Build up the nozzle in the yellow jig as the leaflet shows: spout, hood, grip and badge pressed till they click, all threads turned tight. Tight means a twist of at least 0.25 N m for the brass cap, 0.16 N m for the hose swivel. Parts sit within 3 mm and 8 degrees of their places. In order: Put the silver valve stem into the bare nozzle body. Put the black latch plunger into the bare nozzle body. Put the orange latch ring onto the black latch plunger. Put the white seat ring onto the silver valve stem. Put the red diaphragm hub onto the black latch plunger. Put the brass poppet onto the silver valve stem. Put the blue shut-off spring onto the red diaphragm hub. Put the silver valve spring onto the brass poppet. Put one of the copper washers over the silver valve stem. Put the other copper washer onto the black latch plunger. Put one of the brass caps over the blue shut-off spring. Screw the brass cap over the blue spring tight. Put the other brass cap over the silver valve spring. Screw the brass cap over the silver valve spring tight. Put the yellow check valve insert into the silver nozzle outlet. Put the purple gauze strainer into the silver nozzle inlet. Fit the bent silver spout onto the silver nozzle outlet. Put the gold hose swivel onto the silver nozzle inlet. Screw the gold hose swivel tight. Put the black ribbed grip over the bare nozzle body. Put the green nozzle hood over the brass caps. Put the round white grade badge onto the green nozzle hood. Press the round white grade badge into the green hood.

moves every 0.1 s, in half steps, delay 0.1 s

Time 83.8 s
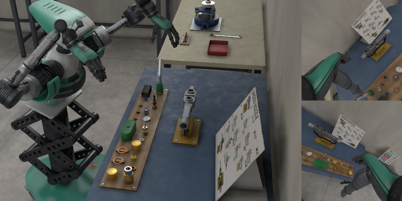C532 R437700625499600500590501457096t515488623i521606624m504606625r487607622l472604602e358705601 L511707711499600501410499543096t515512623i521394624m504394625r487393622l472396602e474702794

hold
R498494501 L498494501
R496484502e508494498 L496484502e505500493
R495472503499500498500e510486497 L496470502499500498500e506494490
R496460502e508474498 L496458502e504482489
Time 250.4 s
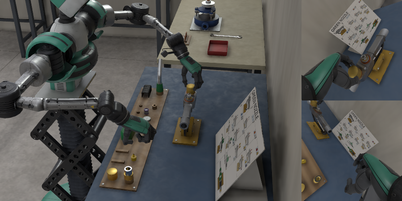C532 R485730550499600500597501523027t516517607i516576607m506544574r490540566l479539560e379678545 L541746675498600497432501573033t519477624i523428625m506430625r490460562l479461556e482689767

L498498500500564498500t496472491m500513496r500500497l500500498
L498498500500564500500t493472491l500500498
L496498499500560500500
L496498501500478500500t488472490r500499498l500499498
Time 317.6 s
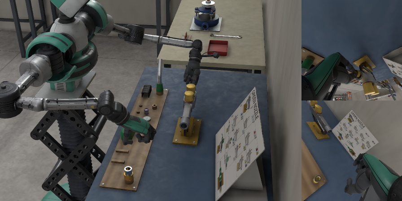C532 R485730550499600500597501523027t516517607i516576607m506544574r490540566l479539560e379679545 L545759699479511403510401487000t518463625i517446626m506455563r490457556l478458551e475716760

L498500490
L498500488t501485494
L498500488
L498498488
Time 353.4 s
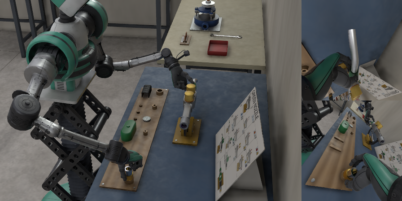C532 R471778567501600502544497590048t515516624i524578625m506578625r490540566l479539559e391691544 L544758697546495411490401500025t518474624i524435625m508434625r490457556l478459551e435749738

L494500460
L493500458
R499504494
hold
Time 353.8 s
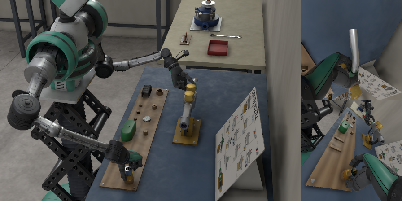C532 R471778567501600502544497590048t515516624i524578625m506578625r490540566l479539559e391691544 L544758697547496412489401499025t519474624i524435625m508434624r490457556l478459551e434749737

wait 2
Rt500504500i500496500m500496500 L498498480t500473491i498514496m498513495e506496511
Rt500505500i500495500m500495500 L500498500t500493499i499503499m499503499e509494523
L500498502t500501500i500499500m500499500
Rt500504500i500496500m500495500 Lt501501500i500499500m501498500
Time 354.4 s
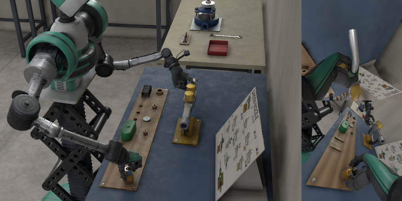C532 R471779566501600502544497590042t515518624i524575625m506576625r490540566l479539559e390691544 L544758697545496411490401500025t518475624i525435625m508434625r490457556l478459551e435748740

Rt500503500i500496500m500495500 Lt501502500i500498500m501498500
Rt500503500i500496500m500495500 L500500500t500502500i500498500m500498500
Rt500503500i500496500m500498500 L493500516t499506500i499494500m500493500r500501502l500501501
Rt500503500i500496500m500501500 L484500530502502498500t498510500i499488500m499488500r500501504l501503503
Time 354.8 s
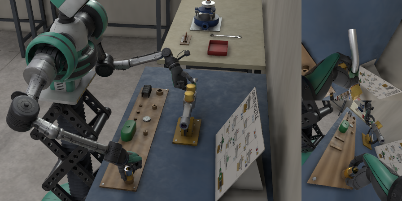C532 R471779566501600503544497590033t515522624i524570625m506570625r490540566l479539559e390691544 L544758697544495411490401500031t519478624i525432625m508431625r490457556l478459551e435748740

Rt500499500i500496500 L476498540512514489500t497509500l501502505
R500498500t500504499i500499499m500497499 L472498541524526479500m498494500r500501506l501501503
R500490500t501512497i499495498m500493498r500501498l500500498 L466500540537536470500t498502500r500501505l500500502
R502480500502502502500t502516497i499494499m500492498r500500497 L453502539542542467500t499500500r500501505l500499503
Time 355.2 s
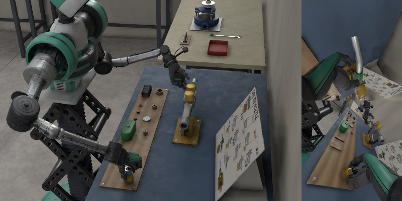C532 R471779566501600503544497590032t515522624i524568625m506570625r490540566l479539559e390691544 L538759706533502406479403491052t516487624i524420625m507420625r490459562l479461555e432746749

R507468503511504502500t501512497i499495499m500494498l501500497 L443502541544544464500r500501503
R513462505523508503500t501513497i499494499m500493498r500500497l501500497 L433504543543544462500r500500502l500499503
R529458512536512505500t501514497i499493498r500500497 L429506542543544462500l500500502
R545462519544514505500t501516496i499492498m499492497r500500497l500500498 L424508538546546464500
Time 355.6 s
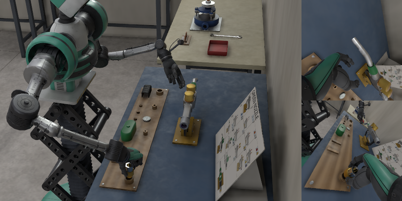C532 R472773567500599510547491588029t515524624i524568625m506569625r490540563l479539556e391690543 L527760713510523403453415475052t515487624i524420625m506420625r490460566l478460558e426743757

R560468530548516506500t501518496i499491498m499491497r500500497l500500498 L424510538546546464500
R569472537551516508500t501519495l500500498 L424512538544544464500
R581474544555518507500t501521494i499490497m500489496r500501497l500501498e560584534 L426516536544544464500
R588478551557520506500l500501498e570576540 L427518532544546464500
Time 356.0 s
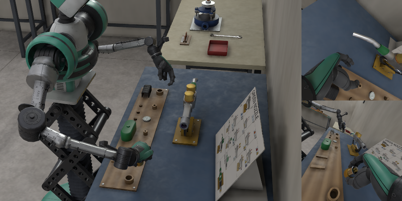C532 R486766574499588547558462572028t515525624i524567625m506568625r491540559l479539553e400711550 L509764723489556418422444472052t515487624i524420625m506420625r490460566l478460559e408735767

R591482554557520506500e573570548 L430520529544546464500
R589486555557518506500m500490497r499501499l500501499e573564554 L434522526544544464500
R585490552553518507500 L443524522542542465500
R576494549551518508500 L452524516540542465500
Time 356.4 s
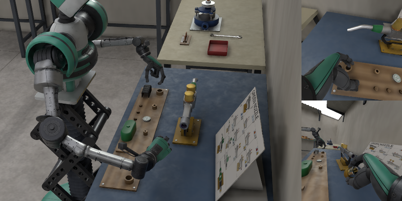C532 R503761585503566575567443547028t515524624i524567625m506568625r490541557l479540552e412722558 L496769729485579441406471485052t515487624i524420625m506420625r490460566l478460559e396728769

R567496545546518507500t502521494r500501499l500501499e554546564 L463524510540542467500
R558500543544516505500e548544572 L472524504539538469500
R549502539542516505500e541538569 L484520501528528478500
R542502534542514505500e536532566 L492516500516516486500
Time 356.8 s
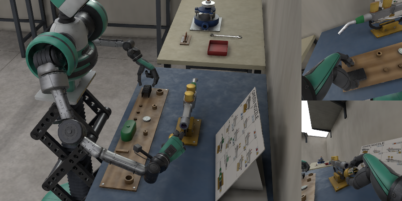C532 R518759595510536593574435518028t514524624i524567625m506568625r490542556l478542551e424731571 L488774732493595469400496509052t515487624i524420625m506420625r490460566l478460559e385721769

R535502529540514506500e527526560 L498510500
R526504527538514504500e520524555
R515502523529512504500e508520547 L500500500500500500500
R506502519523508503500
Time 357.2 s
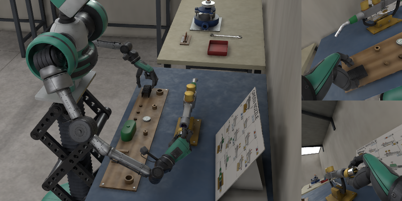C532 R526759602518509598577437491028t514524624i524567625m506568625r490542556l478542551e431737584 L488777733497597476401501516052t515487624i524420625m506420625r490460566l478460559e384719769

R502500510
R498502502504502501500
hold
hold
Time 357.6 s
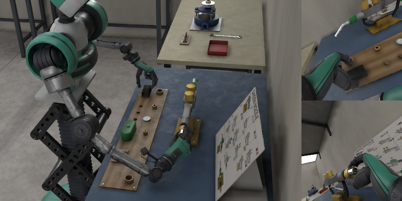C532 R527759604522499598577439482028t514524624i524567625m506568625r490542556l478542551e431739588 L487777733497597476401501516052t515487624i524420625m506420625r490460566l478460559e384719769

R500498500
hold
Rt503521494r500501500
hold
R500498500
hold
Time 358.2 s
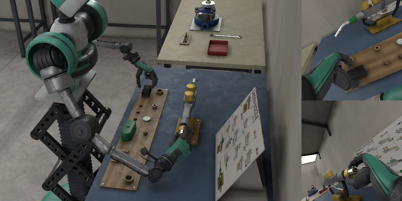C532 R527759604522499597577440482028t515524624i524567625m506568625r490543556l478542551e431739588 L488777733497597476401501516052t515487624i524420625m506420625r490460566l478460559e384719769

hold
hold
R500498500498502500500
R500496502494504501500
R499494506494504501500
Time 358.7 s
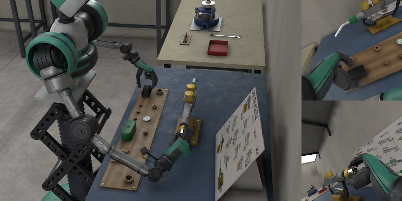C532 R527759605524501597578440482028t515524624i524567625m506568625r490543556l478542551e429740588 L488777733497597476401501516052t515487624i524420625m506420625r490460566l478460559e384719769

R500494508496502501500
R500498508
R502500510
R502500512
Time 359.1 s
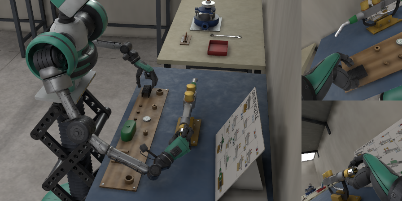C532 R527758606524502597578440482028t515524624i524567625m506568625r490543556l478542551e427741589 L487777733497597476401501516052t515487624i524420625m506420625r490460566l478460559e384719769

R502498510
R500498508
R500498508
R501498506
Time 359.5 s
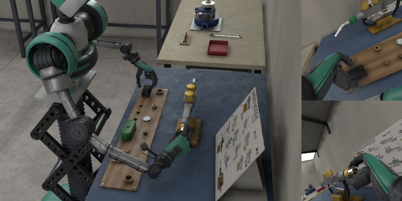C532 R527758608524502597578440482028t515524624i524567625m506568625r490543556l478542551e427741589 L488777733497597476401501516052t515487624i524420625m506420625r490460566l478460559e384719769

hold
hold
R500498502503500516500t504524492i498489497m500488495
R500498502508500537500t504525492
R500498500513500569500t504526492
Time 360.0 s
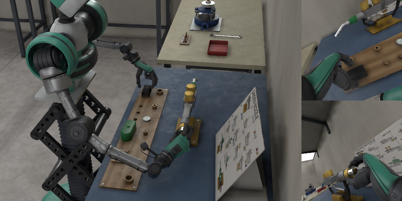C532 R527758608524502597580443481028t515524624i524567625m506568625r490543556l478542551e425742589 L488777732497597476401501516052t515487624i524420625m506420625r490460566l478460559e384719769

R502498500518500594500e426482422
R500496502520500604500
R502496502522500604500
R503496504521500600500
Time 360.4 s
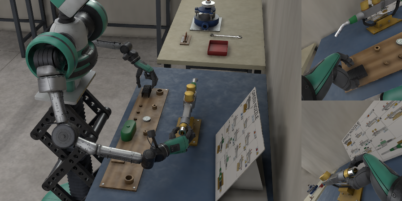C532 R527758608522505598598499478028t515524624i524567625m506568625r490543556l478542551e413738575 L487777733497597476401501516052t515487624i524420625m506420625r490460566l478460559e384719769

R502496502519500600500
R502496502520500602500
R502496502521500610500
R502496502522500616500e583442495
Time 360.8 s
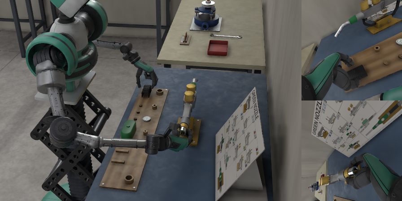C532 R527758609518505598573566484028t515525624i524567625m507568625r490543556l478542551e418720558 L488777732497597476401501516052t515487624i524420625m506420625r490460566l478460559e384719769

R502496502523500620500
R502496502522500616500
R502494502521498600500
R502494502517498582500
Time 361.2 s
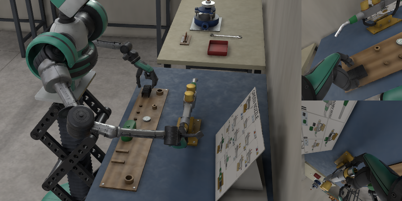C532 R527759608516502599500600497028t516525624i524567625m507568625r490543556l478542551e436712561 L487777733497597476401501516052t515487624i524420625m506420625r490460566l478460559e384719769

R502496502517498572500
R501494504512500549500
R501494504507500521500
Rt503524492i497487496m499486495
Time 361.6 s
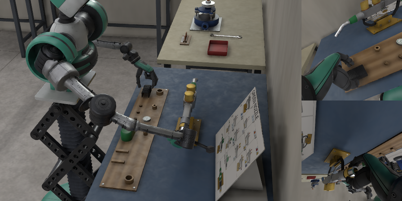C532 R528759608515501599451587507028t516526624i524568625m507569625r490543556l478542551e453709575 L488777733497597476401501516052t515487624i524420625m506420625r490460566l478460559e384719769

R500494502
Rt502520494i498488497m499488496
Rt500508498i500494499m500495498
R500496502501500494500t499499500i501500500m501500500
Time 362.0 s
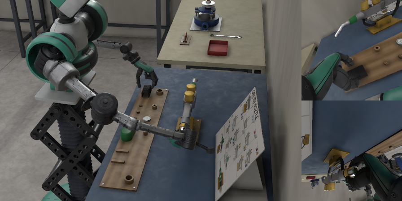C532 R528758608515500599450587507028t517526624i523569625m506569625r490543556l478542551e453709575 L488777732497597476401501516052t515487624i524420625m506420625r490460566l478460559e384719769

R500498502496500470500t499498500m501501500
R500498502488500445500t499497500i500501500m501501500e433508432
R500496500485500428500t499497500i500501500m500501500
R500498500483500412500t500495500i500503500m500504500
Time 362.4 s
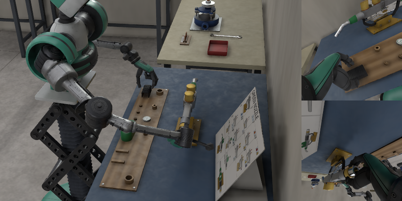C532 R528758609514501599468595504032t517524624i525571626m506572625r490543556l478542551e447710568 L488777733497597476401501516052t515487624i524420625m506420625r490460566l478460559e384719769

R500498500480502396500t499495501i499504500m500505500r500500503l500499501
R498500500478502386500r500499504l501498505
R496500499476500385500t499498500i499502500m500501500r500498507l500498504e410532478
R496502499477500390500m500499500r500498506l501498504
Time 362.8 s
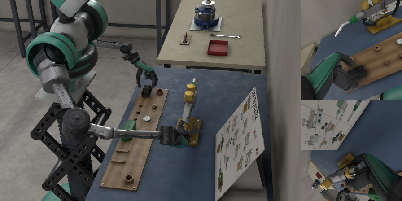C532 R528758609516503599538592491042t516519625i524575626m506577625r490543558l478541552e427714557 L488777733497597476401501516052t515487624i524420625m506420625r490460566l478460559e384719769

R498502500480502396500r500500503l500499504
R498504502481502400500r500500502
R498504500481502400500r500500502l500501503
R498506498481502400500l501500502e490608635
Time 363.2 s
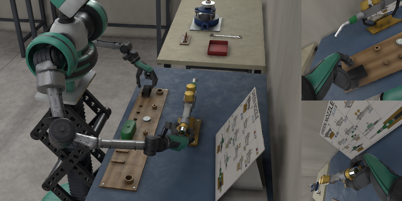C532 R528757609519506598590539480042t515518624i523576626m506576625r490541564l478539558e414727562 L487777733497597476401501516052t515487624i524420625m506420625r490460566l478460559e384719769

R496510499482502395500
R495512503483500401500r500499501l500500501
R497506507491500437500
hold
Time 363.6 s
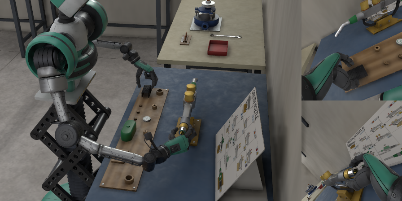C532 R528758608524504597590461480042t515518624i523576626m506576625r490540566l479539560e420743589 L487777733497597476401501516052t515487624i524420625m506420625r490460566l478460559e384719769

hold
R498500500500500500500
hold
hold
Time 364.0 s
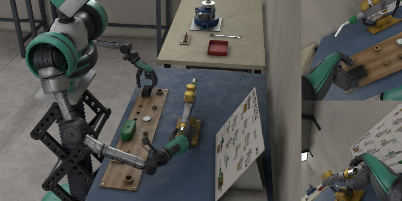C532 R527758609524503597588457480042t515518624i523576626m506576625r490540566l478539560e420743589 L487777733497597476401501516052t515487624i524420625m506420625r490460566l478460559e384719769

R500500500500500502500t500503500i500496500m500496500
R500500500501500504500t500504500i500495500m500495500
R500500500501500506500i500495500m500495500
R500500500503500514500t500504500i500494500m500495500
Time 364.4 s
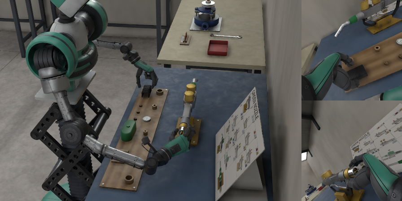C532 R527758609524504597589459479036t515521624i523572626m506572625r490540566l478539560e420743589 L487777733497597476401501516052t515487624i524420625m506420625r490460566l478460559e384719769

R500498500510500547500i500494500m500495500
R500498498517500582500t500503500i500494500m500495500
R500496500519500598500i500498499m500498499e461448392
R500498502519498600500t502513497i499494498m500494497r500501498l501500498
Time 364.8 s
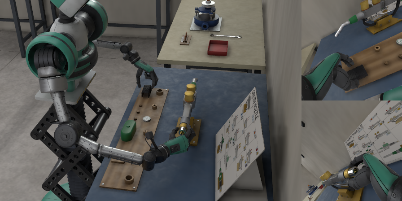C532 R528758609522505597597498478031t515522624i524568626m507569626r490540566l478539560e412739576 L488777733497597476401501516052t515487624i524420625m506420625r490460566l478460559e384719769

R500500502519498600500t503522494i499490497m499489495r500500497e520404390
R500500500520500602500t503524493i498488497m499486495l501500497
R500500498520502606500t502524493i498487496m499485495r500500497
R500500498521500610500r500500497l501500497
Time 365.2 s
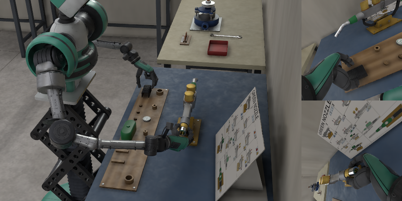C532 R528758609518505598580558482028t516525624i524567625m506569625r490540564l479539558e416725561 L488777732497597476401501516052t515487624i524420625m506420625r490460566l478460559e384719769

R500500498522500614500
R500498500522500616500r500500497l500500498
R498498500521500608500l500500498
R498496500519498592500
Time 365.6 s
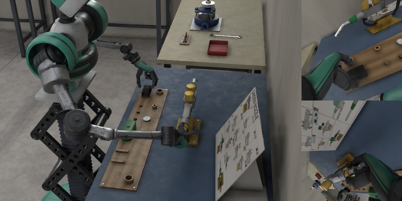C532 R528758609516503599513599495028t516525624i524567625m506569625r491540561l480539555e432715561 L488777733497597476401501516052t515487624i524420625m506420625r490460566l478460559e384719769

R498496500517498578500r499501497l500501498e591472563
R498496500514498565500
R496494501508498539500
Rt500522493r500501499l500501499
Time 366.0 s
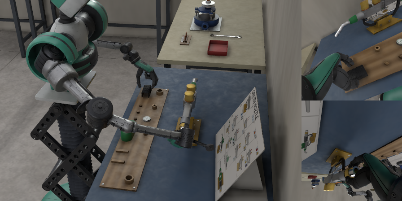C532 R528759609515500599456590507028t516526624i524567625m506569626r490541558l479540553e451710573 L488777733497597476401501516052t515487624i524420625m506420625r490460566l478460559e384719769

L498498500
hold
Rt499516496i499490498m500489497
R498496500499500496500t500505499i500497499m500497499
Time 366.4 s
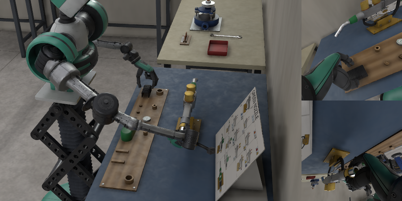C532 R528759609515500599450586508028t517526624i524568625m506569626r490541557l478541552e454709576 L488777733497597476401501516052t515487624i524420625m506420625r490460566l478460559e384719769

R500496500498500488500t500499500i500501500m500501500
R500498500495500464500t500498500i499501500m500501500
R500498498490500441500t499497500i499501500m500501500
R498498498487502427500t499497500i500501500m500501500e415514428
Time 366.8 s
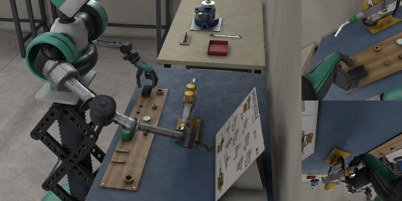C532 R528758609514500599459591506031t518525624i525570626m506572626r490541557l478541552e450710572 L488777733497597476401501516052t515487624i524420625m506420625r490460566l478460559e384719769

R498498498481502412500t499495500i500505499m500505499r500499502l500499502
R498500498478502396500t498495500i500505499r500498503l501498503
R496500499476500387500m500503499r500499506l500498505
R496498499478500386500i500501500m500501500r500500504
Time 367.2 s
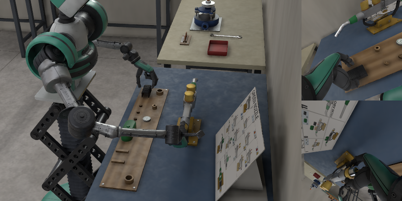C532 R528758609516504599529595492041t516519624i524575625m506576625r490540559l479540554e426716558 L488777733497597476401501516052t515487624i524420625m506420625r490460566l478460559e384719769

R496500501479500390500m500499500r500500503l500500503
R498502500480502396500r500500502l500500503
R498504500480502398500r500500502l501500502
R500504498481502400500r500500502e469604607
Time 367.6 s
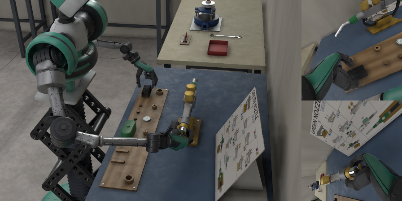C532 R527757610518505598583554482042t516518624i524575625m506576625r490540563l478539558e416725561 L487777733497597476401501516052t515487624i524420625m506420625r490460566l478460559e384719769

R497506496480502398500r500500502l501500501e498604644
R496510499482502395500l500500501
R495512503484502405500
R499504504492502440500
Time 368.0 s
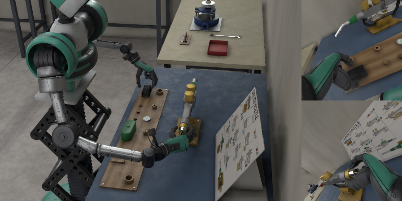C532 R527758609522505597596482479042t516518624i524575625m506576625r490540565l479539559e415743585 L487776733497597476401501516052t515487624i524420625m506420625r490460566l478460559e384719769

hold
hold
R498500500500500500500
hold
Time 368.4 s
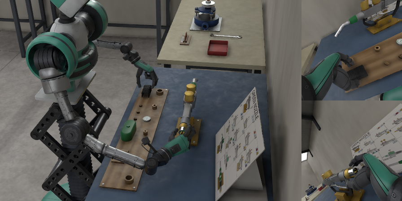C532 R527758609524503597588457480042t516518624i524575625m506576625r490540566l479539560e420744591 L488777733497597476401501516052t515487624i524420625m506420625r490460566l478460559e384719769

hold
R500500500500500502500t499503500i500497500m500496500
R500500500501500504500t499504500i500496500m500495500
R500500500501500506500
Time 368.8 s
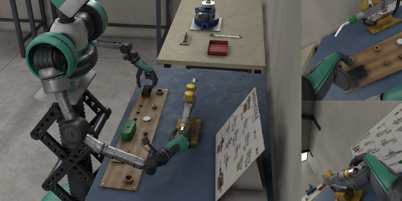C532 R527758609524503597588458480041t515519624i524575625m506575625r490540566l479539560e420744591 L488777733497597476401501516052t515487624i524420625m506420625r490460566l478460559e384719769

R500500500503500516500t500504500i500496500m500495500
R500500498510500547500t500503500i500496500m500495500
R502498498515500581500t500503500m500499500
R502498500519500598500t501501500i499500500m500498499e458456398
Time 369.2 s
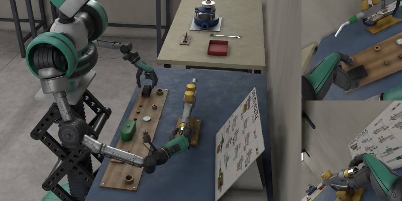C532 R527758609523504597596480478032t515523624i524570625m506570626r490540566l479539560e414743585 L488777733497597476401501516052t515487624i524420625m506420625r490460566l478460559e384719769

R502496502521500600500t502511498i499496499m500494498r500501499l500500498e488424374
R502498500521500600500t503521494i498492498m499489496r500500497l501500497
R500500500520500602500t503524492i499489497m499486495e540404408
R502500498520500606500t502523493r500500497l501501497
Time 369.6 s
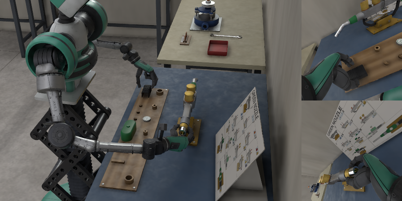C532 R528758609519505598585550481029t516525624i523568625m506570625r490540564l479539558e415727563 L488777733497597476401501516052t515487624i524420625m506420625r490460566l478460559e384719769

R502500498522500612500t501523493i499488497m500485495r500500497
R502500498522500614500l500500498e588450500
R502500498522500616500i498489497r500500497l500500498
R502500498521500608500
